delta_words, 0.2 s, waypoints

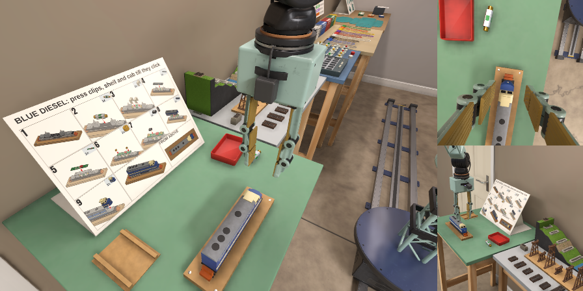R 106 347 389, 2 100 1, 85 -1 -53, 56. Camera 505, 1 62 78, 100 -1 0

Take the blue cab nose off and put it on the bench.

R left 11 down 28 near 20 tipnear 1 tipleft 1
